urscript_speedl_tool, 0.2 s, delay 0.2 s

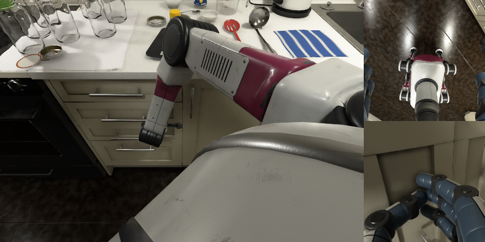R -95 642 557, 0 58 82, 0 82 -58, 0, tips 0 -5 144, 23 0 146, 0 8 149, -23 0 146. L -344 153 185, 0 100 0, 71 0 71, 126, tips 0 76 145, 23 -74 147, 0 -74 147, -23 -74 147. Camera 677, 0 77 64, 100 0 0

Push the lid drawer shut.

speedl(in_tool([0.000, -0.005, 0.006, 0.00, 0.00, 0.00]), a=5) # right
rq_move(255) # right
set_thumb([0.000, 0.021, -0.007]) # right
set_index([0.000, -0.018, -0.006]) # right
set_middle([0.000, -0.017, -0.006]) # right
set_ring([0.000, -0.017, -0.007]) # right
speedl(in_tool([0.000, 0.000, 0.000, 0.00, 0.00, 0.00]), a=5) # left
rq_move(0) # left
set_thumb([0.000, 0.000, 0.000]) # left
set_index([0.000, 0.000, 0.000]) # left
set_middle([0.000, 0.000, 0.000]) # left
set_ring([0.000, 0.000, 0.000]) # left
